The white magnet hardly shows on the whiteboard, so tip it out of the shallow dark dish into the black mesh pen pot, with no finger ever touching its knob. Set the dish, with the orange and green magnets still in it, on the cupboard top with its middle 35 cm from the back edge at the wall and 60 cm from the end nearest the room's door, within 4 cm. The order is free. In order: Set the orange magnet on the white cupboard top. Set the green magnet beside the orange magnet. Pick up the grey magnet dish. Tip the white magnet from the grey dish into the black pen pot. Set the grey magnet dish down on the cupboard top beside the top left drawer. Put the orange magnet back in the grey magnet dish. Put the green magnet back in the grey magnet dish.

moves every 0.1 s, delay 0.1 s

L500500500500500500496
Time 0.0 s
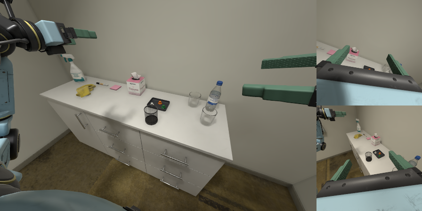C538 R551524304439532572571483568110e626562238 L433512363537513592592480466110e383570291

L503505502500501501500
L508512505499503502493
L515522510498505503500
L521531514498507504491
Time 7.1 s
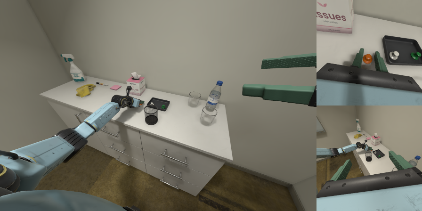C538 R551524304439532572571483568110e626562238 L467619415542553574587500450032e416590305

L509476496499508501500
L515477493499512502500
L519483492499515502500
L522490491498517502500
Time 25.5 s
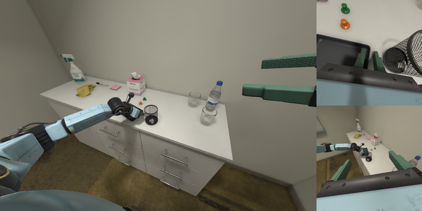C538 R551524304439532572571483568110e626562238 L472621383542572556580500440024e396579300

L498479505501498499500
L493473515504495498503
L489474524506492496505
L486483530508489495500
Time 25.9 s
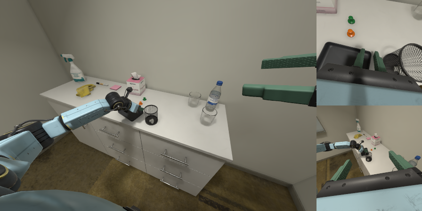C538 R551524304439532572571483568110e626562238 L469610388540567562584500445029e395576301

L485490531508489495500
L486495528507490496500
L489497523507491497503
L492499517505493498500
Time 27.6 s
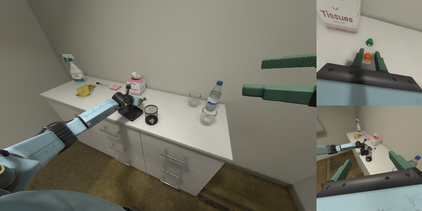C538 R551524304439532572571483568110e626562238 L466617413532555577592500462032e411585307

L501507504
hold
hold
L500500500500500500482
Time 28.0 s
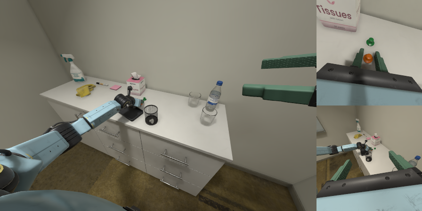C538 R551524304439532572571482568110e626562238 L467620415532555577592500462032e412585307

L500500500
hold
hold
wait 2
L500492500
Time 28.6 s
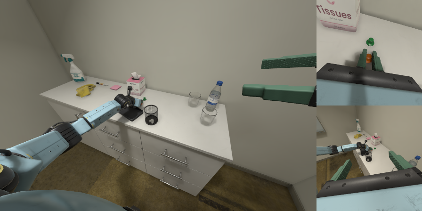C538 R551524304439532572571483568110e626562238 L467620415532555577592500462016e412585307

L499483498
L495478488500501500500
L490479476500502500500e470489489
L486484469500503500500
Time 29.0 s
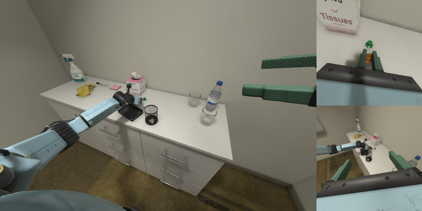C538 R551524304439532572571483568110e626562238 L465613411533555577592500461016e405582305

L485491466500504500500
L486496468500504500500
L489499472500503500500
L492500479500502500500
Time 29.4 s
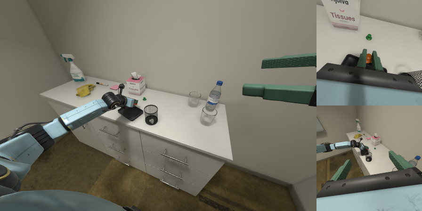C538 R551524304439532572571483568110e626562238 L459608397536555575590500456016e391577297

L494500485
L497500492500501500500
hold
hold
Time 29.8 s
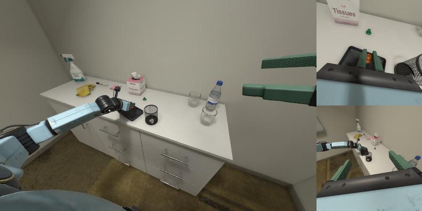C538 R551524304439532572571483568110e626562238 L457608392538554575589500455016e388575294

L500508500
L500515500
L500519501
L499519501
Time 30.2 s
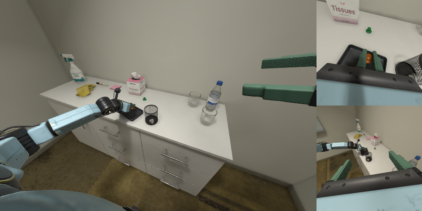C538 R551524304439532572571483568110e626562238 L457613392538555575589500455016e389578293

L500515501
L500510500
L500505500
hold
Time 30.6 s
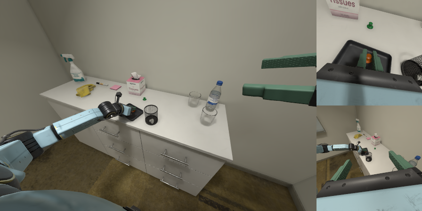C538 R551524304439532572571483568110e626562238 L457618392538555575589500455016e390580293

hold
L500500500500500500516
hold
hold
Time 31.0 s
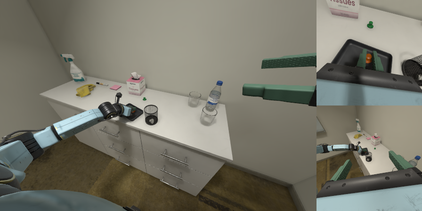C538 R551524304439532572571483568110e626562238 L457618392538554575589500455031e391580293

hold
L500499500
L500492500
L501482503
L505476513500499500500e504491513
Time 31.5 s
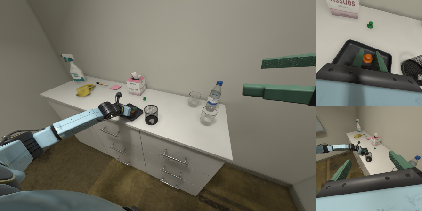C538 R551524304439532572571483568110e626562238 L457616392538555575589500455032e390579293

L511475524500498499500
L515482533501498499500
L517491537501498500500
L516496535501498500500
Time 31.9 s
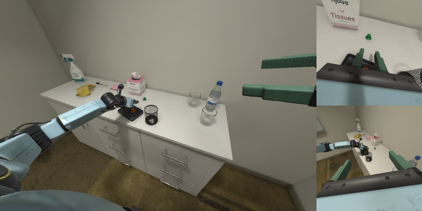C538 R551524304439532572571483568110e626562238 L462608404536554576590500457032e400579303

L514498530501498500500
L510500523501498500500
L507501516
L503500508
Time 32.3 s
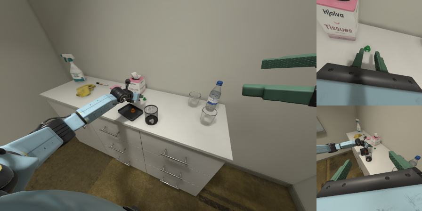C538 R551524304439532572571483568110e626562238 L467607416534553578591500459032e410581310

hold
hold
hold
hold
L503506507
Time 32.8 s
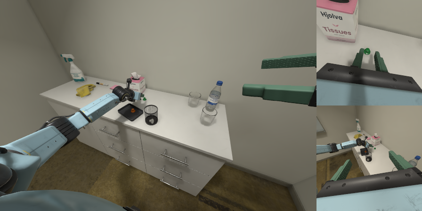C538 R551524304439532572571483568110e626562238 L468607417534553578591500459032e410580310

L506511514
L509516520
L509518522
L507518519
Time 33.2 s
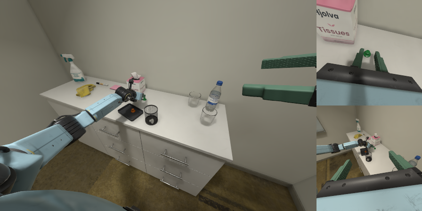C538 R551524304439532572571483568110e626562238 L470612423535553578591500459032e420581315

L505516514501499500500
L503512508
L502509504
L501504503
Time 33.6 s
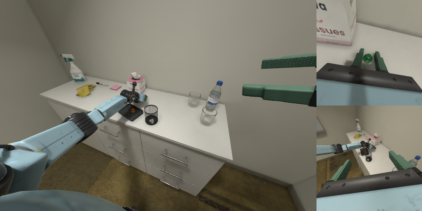C538 R551524304439532572571483568110e626562238 L472619429534552578592500460032e426581317

hold
hold
L500501499499500500482
hold
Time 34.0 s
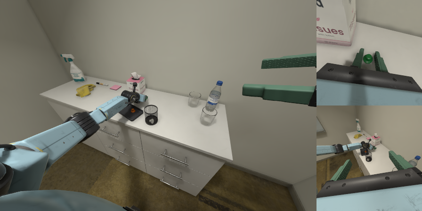C538 R551524304439532572571483568110e626562238 L473619429534552578592500460032e427580317

L500500500500500500500
hold
hold
hold
L500491500
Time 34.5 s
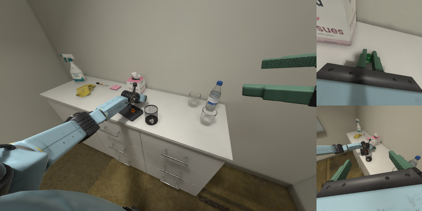C538 R551524304439532572571483568110e626562238 L473620429534553578592500460016e427580317

L499481497
L495476484500502500500
L490479470500504500500
L487485459500505500500
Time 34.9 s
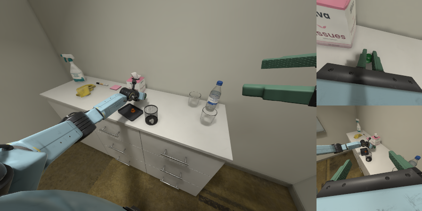C538 R551524304439532572571483568110e626562238 L471612424535553577591500458016e417580313

L487491454500506500500e451496474
L487497451500506499500
L487500452499506499500
L487501453499506500500
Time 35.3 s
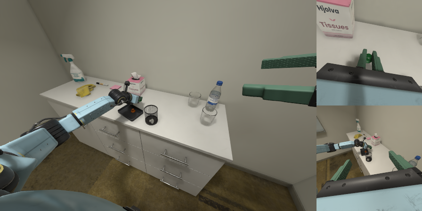C538 R551524304439532572571483568110e626562238 L466609405541552574587500451016e397578302

L487500455500506500500
L489501460500506500500
L491501466500505500500
L493501475500503499500
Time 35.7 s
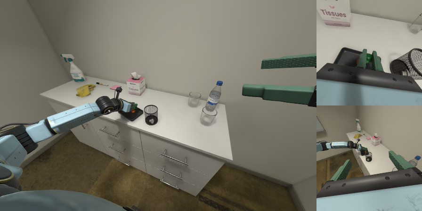C538 R551524304439532572571483568110e626562238 L461609387547553571583501444016e384571292

L495501482500502499500
L497500490
L499500497
hold
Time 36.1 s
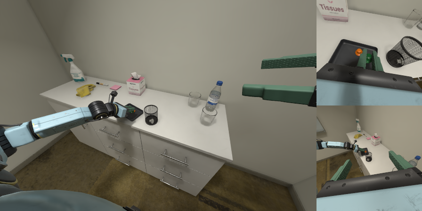C538 R551524304439532572571483568110e626562238 L459609380549552570582500442016e380568288

hold
L500507500e501499502
L500515500e502503501
L500519500e504510499
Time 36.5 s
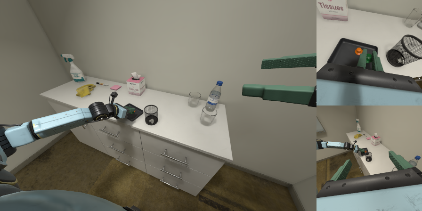C538 R551524304439532572571482568110e626562238 L459612380549552570582500442016e381569289

L500519500e505513497
L500515500e504510498
L500510500e503506499
L500505500e501503499
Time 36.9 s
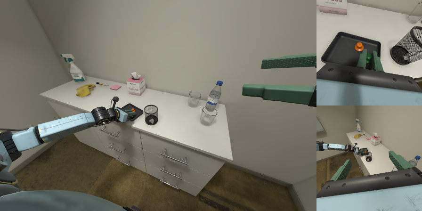C538 R551524304439532572571483568110e626562238 L459618380549552570582500442016e383573288

Le500501499
hold
hold
L500500500500500501516
hold
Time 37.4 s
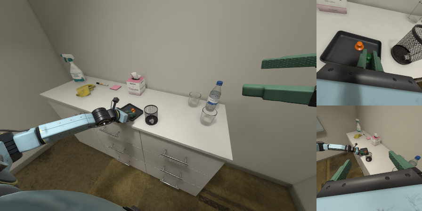C538 R551524304439532572571483568110e626562238 L459619380549552570582500442016e383573288

hold
hold
L500495499
L500487498
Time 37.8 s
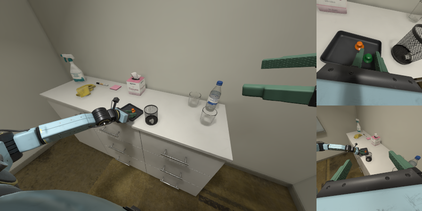C538 R551524304439532572571483568110e626562238 L459618380549553570582501442032e383573288

L499476496500500500505
L499466492
L498461484499500500522
L496461474
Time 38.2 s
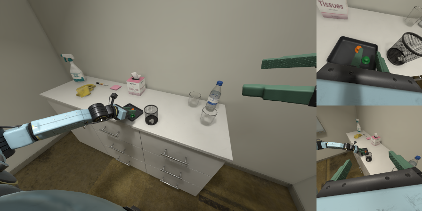C538 R551524304439532572571483568110e626562238 L459607377549552570582501442044e378563287

L496467473500500500527e483448495
L501478480e490458499
L504485487500501499500e495500490
L500488488e496526480
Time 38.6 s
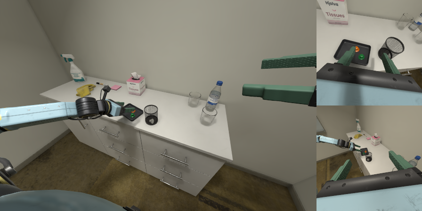C538 R551524304439532572571483568110e626562238 L458594367549553570582501442078e373551284

L495489487500500500500e496523479
L497487488500500500517e497514484
L499482485e498512484
L498476479500500500514e497511481
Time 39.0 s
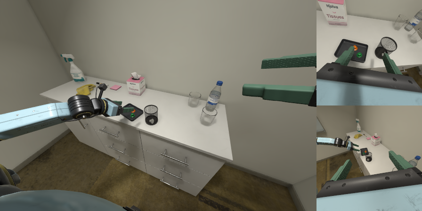C538 R551524304439532572571483568110e626562238 L457589362550553569581500442095e371558276

L497474476
L498478479500500500504
L499483485
L499489489
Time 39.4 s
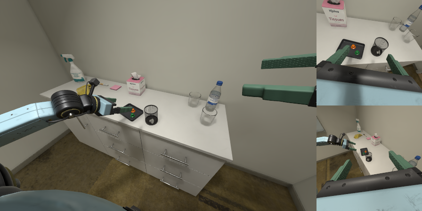C538 R551524304439532572571483568110e626562238 L457579352550553569581500442110e370563269

L500493494
L500497498
hold
hold
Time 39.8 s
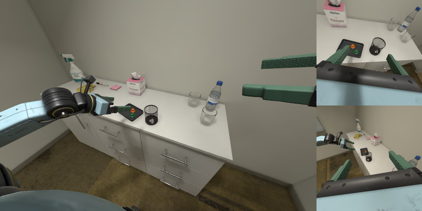C538 R551524304439532572571483568110e626562238 L456576350550553569581500442110e370563268

hold
hold
hold
hold
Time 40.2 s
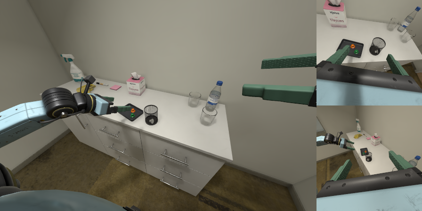C538 R551524304439532572571483568110e626562238 L456576350550553569581500442110e371563268

hold
hold
hold
hold
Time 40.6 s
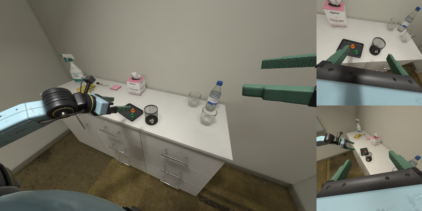C538 R551524304439532572571483568110e626562238 L456576350550553569581500442110e371563268

done
